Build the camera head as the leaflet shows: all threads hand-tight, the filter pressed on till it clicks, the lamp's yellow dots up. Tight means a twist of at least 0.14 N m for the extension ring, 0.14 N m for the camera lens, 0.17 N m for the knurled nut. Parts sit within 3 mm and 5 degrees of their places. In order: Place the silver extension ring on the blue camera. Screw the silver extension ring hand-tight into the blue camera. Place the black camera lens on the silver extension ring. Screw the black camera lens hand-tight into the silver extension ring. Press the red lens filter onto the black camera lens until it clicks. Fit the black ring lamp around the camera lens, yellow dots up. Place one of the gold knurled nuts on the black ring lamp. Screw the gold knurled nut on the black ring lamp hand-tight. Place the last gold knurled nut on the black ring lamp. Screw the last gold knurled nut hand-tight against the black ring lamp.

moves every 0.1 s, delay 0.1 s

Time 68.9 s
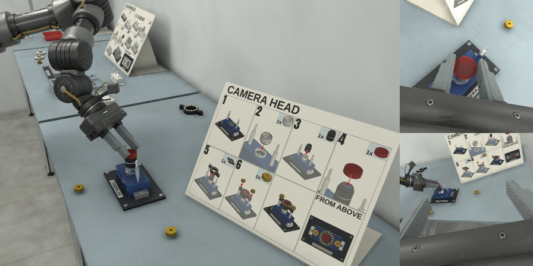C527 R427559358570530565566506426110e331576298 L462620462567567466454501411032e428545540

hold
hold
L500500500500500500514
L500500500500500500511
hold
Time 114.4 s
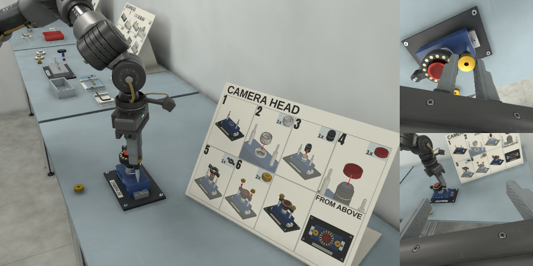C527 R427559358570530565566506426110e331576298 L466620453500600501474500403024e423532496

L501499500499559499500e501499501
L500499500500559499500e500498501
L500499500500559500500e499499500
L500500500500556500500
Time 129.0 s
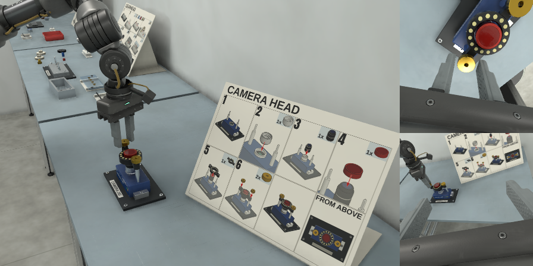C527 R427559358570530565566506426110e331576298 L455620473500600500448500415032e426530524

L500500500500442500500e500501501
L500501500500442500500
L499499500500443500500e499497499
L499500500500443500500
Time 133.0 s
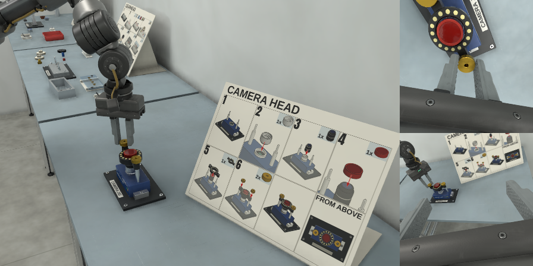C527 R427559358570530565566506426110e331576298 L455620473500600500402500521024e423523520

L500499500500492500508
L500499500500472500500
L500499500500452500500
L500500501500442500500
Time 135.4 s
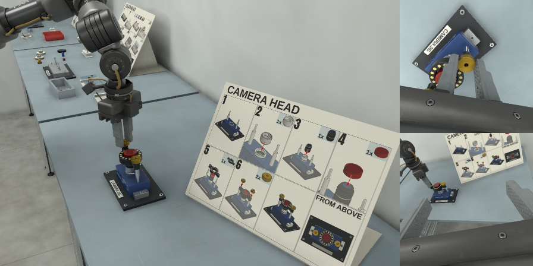C527 R427559358570530565566506426110e331576298 L455620473500600500551500586024e427533525

L499499500500548500500e496489497
L499499500500558500500
L499499500500560500500e494486495
L500499500500559500500
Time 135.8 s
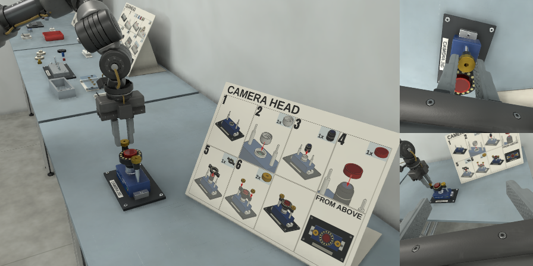C527 R427559358570530565566506426110e331576298 L455620473500600500594500535024e426530524

L500499500500560500500
L500499500500559500500e494487493
L500499500500559500500e497493495
L500499500500560500500
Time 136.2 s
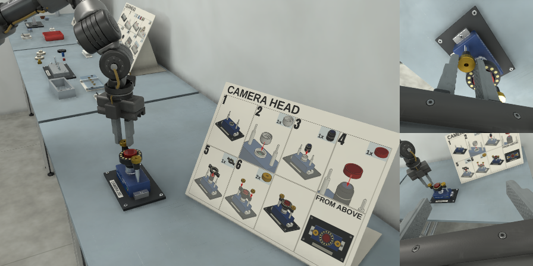C527 R427559358570530565566506426110e331576298 L455620473500600500586500450024e424525521

L500499500500559500500e500500500
L500499500500559499500
L500499500500559499500e500500501
L500499500500560500500e501502501
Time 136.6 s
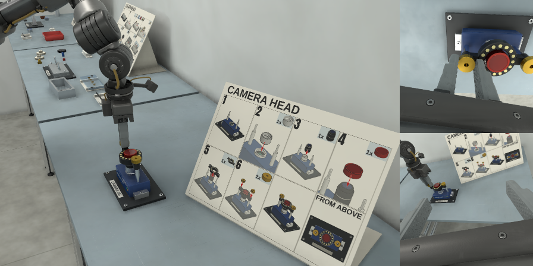C527 R427559358570530565566506426110e331576298 L455620473500600500517500401024e423524521

L500499500500559500500
L500499500500559500500e499498500
L500499500500559500500e500500501
L500499500500560500500e501502502
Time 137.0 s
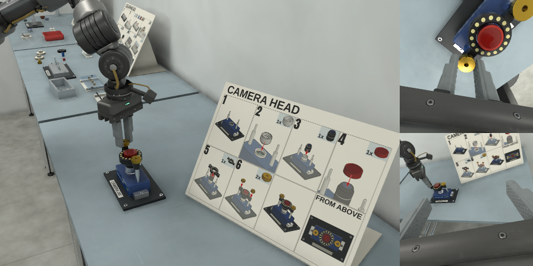C527 R427559358570530565566506426110e331576298 L455620473500600500435500424024e423524521

L500499500500560500500
L500499500500559500500e500501501
L500499500500556500500
L500499500500536500500
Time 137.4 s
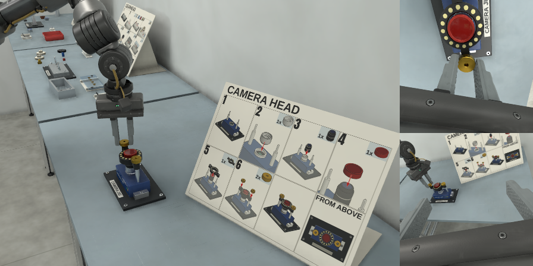C527 R427559358570530565566506426110e331576298 L455620473500600500400500500024e423524521

hold
L500499500500502500500
hold
hold
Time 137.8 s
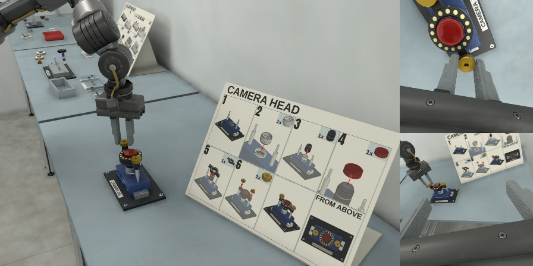C527 R427559358570530565566506426110e331576298 L455620473500600500402500522024e423524520

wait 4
L500498500
hold
hold
L500498500500498500515
L500498500500492500509
L500498500499472500500
L499499501500452500500
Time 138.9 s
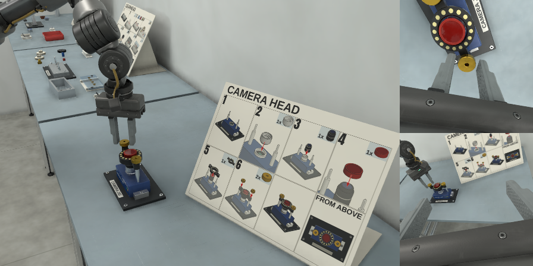C527 R427559358570530565566506426110e331576298 L456619473500600500401500512033e423524520

L499501501500443500500
L500501500500441500500
L500500500500441500500
L500500500500440500500
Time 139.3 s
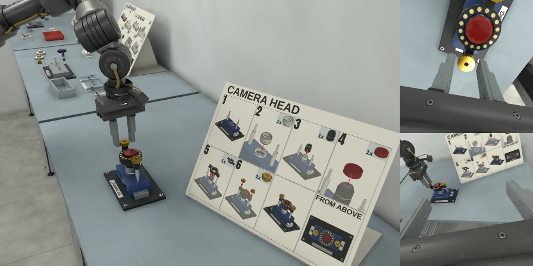C527 R427559358570530565566506426110e331576298 L456619473500600500425500434033e425528523

L500500500500441500500e503508503
L499500500500441500500e500500500
L499500501500441500500e500499500
L499500500500441500500e500499499
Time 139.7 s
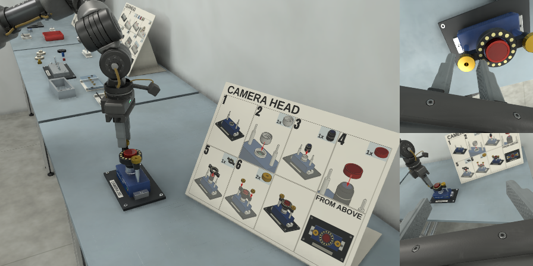C527 R427559358570530565566506426110e331576298 L455619473500600500503500400033e426532524

L500500500500441500500e500500500
L500500500500440500500e499498499
L500500500500440500500
L500500500500441500500e500500500
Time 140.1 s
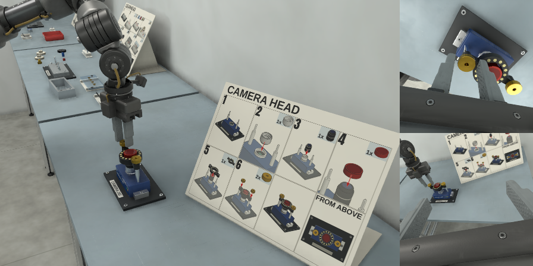C527 R427559358570530565566506426110e331576298 L455619473500600500579500438033e426531524

L500500501500441500500
L500499500500441500500e499498500
L500500500500441500500e499498500
L500499500500441500500e499497499
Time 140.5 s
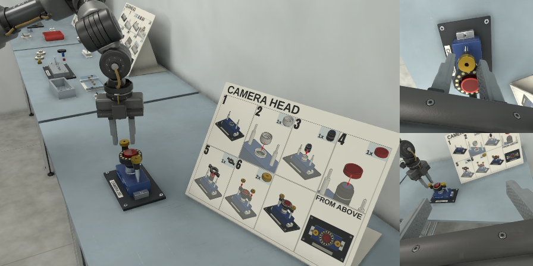C527 R427559358570530565566506426110e331576298 L456619473500600500598500521033e427532524

L499500500499441500500e501501501
L500500500500445500468
L500500501500466500500
L500500501500495500500
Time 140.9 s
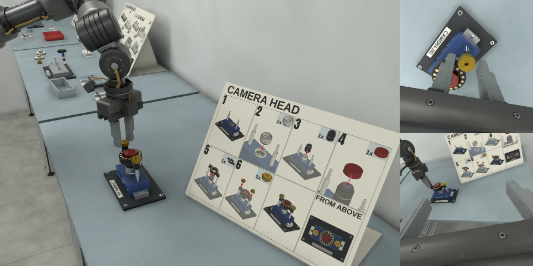C527 R427559358570530565566506426110e331576298 L455619473500600500553500585033e427532525

L500500500500525500500
L500500500500548500500e496490497
L500500500500558500500
L500500500500560500500
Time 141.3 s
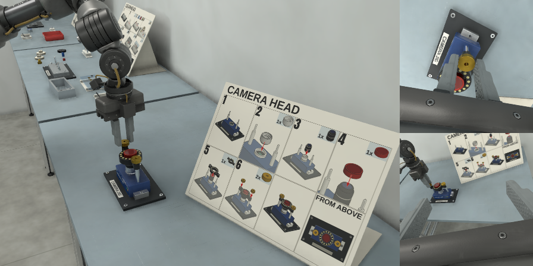C527 R427559358570530565566506426110e331576298 L455619473500600500584500555024e426531524

L500500500500560500500e495488494
L500500500500560500500
L500500500500559500500
L500500500500559500500
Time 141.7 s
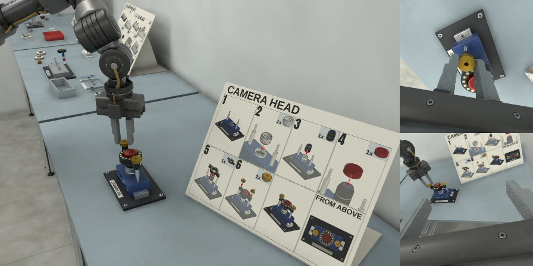C527 R427559358570530565566506426110e331576298 L455619473500600500595500470024e424526522

L500500500500559500500
L500500500500560500500e499498498
L500500500500559500500
L500500500500559500500e501502501
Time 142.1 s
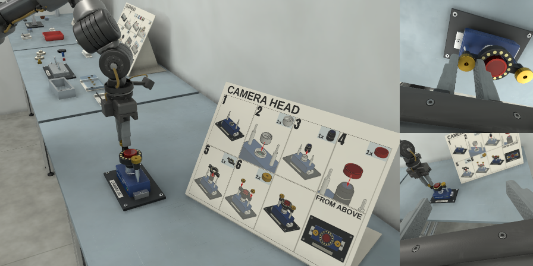C527 R427559358570530565566506426110e331576298 L455619473500600500538500407024e423524521

L500500500500559499500
L500500500500560500500e501502502
L500500500500559500500
L500500500500559500500e500501501
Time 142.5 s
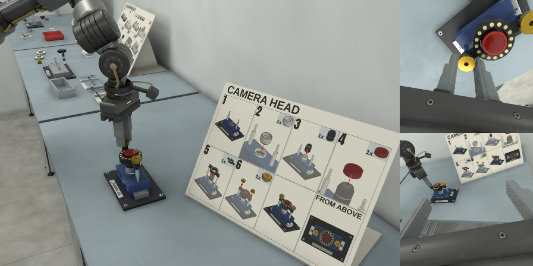C527 R427559358570530565566506426110e331576298 L455619473500600500453500412024e423524521

L500500500500559500500e501502502
L500500500500560500500
L500500500500559500500e501502502
L500500500500555500500
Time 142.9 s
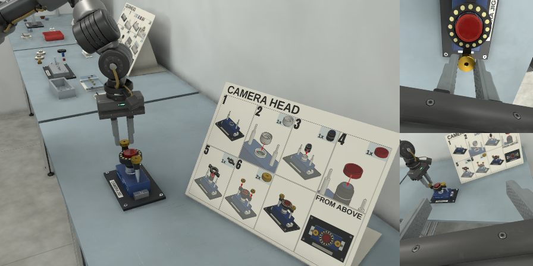C527 R427559358570530565566506426110e331576298 L455619473500600500402500479024e423523520

L500500500500536500500
hold
hold
hold
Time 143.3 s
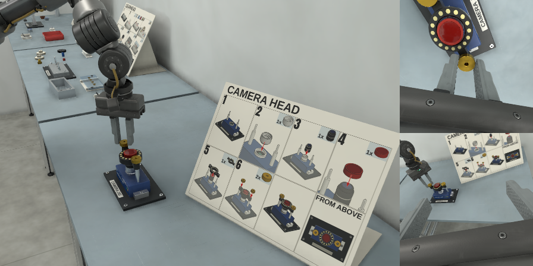C527 R427559358570530565566506426110e331576298 L455619473500600500402500521024e423523520

hold
hold
L500501500
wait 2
L500501500500498500515
L500501500500492500508
L500501500499473500500
L500500500499452500500
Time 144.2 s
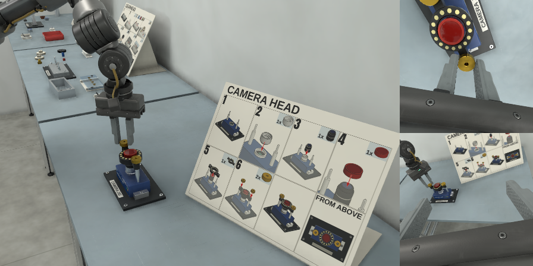C527 R427559358570530565566506426110e331576298 L455619473500600500401500516026e423524521

L500500501500443500500
L500500501500441500500
L500500500500441500500
L500500500500440500500
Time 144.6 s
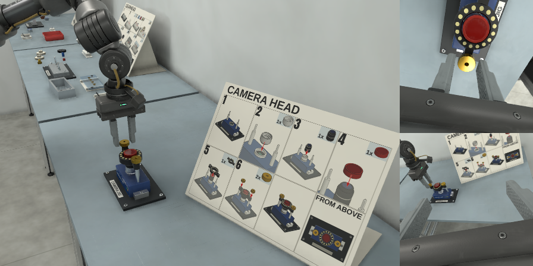C527 R427559358570530565566506426110e331576298 L455620473500600500418500443032e425529523

L499500500500440500500e502505501
L499500500500440500500e500500499
L500500500500441500500
L500500500500442500500e500500499
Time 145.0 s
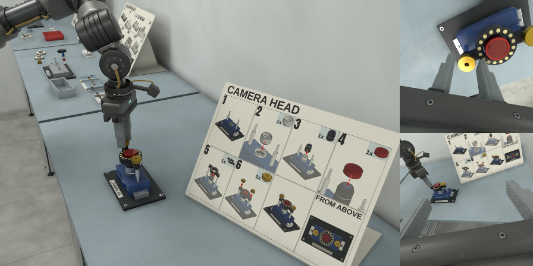C527 R427559358570530565566506426110e331576298 L455620473500600500492500400032e426532524

L500500501500440500500e500499499
L500499500500441500500e499497499
L499500500500441501500e500501500
L500500500500440500500e499498499
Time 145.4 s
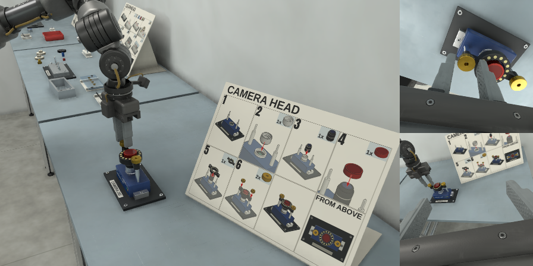C527 R427559358570530565566506426110e331576298 L455620473500600500571500430032e426532524

L500500500500441500500
L500500500500441500500e500499500
L500500501500441500500
L500499501500440500500e499498500
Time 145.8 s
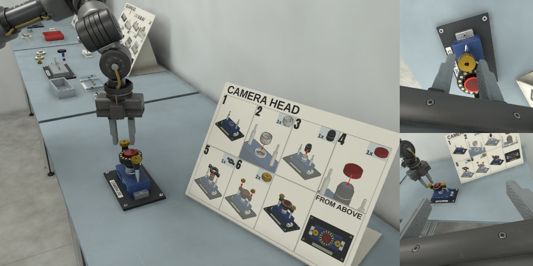C527 R427559358570530565566506426110e331576298 L455620473500600500600500509032e427532524

L500500500500441500500e500500500
L500500500500445500468e500500500
L500501500500466500500
L500500501500494500500
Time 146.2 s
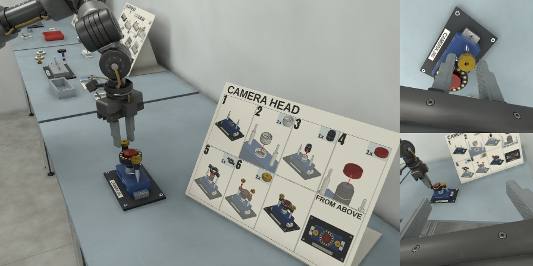C527 R427559358570530565566506426110e331576298 L455620473500600500558500581032e427532524

L500499500500525500500
L500499500500548500500e496489497
L500499500500559500500
L500499500500560500500
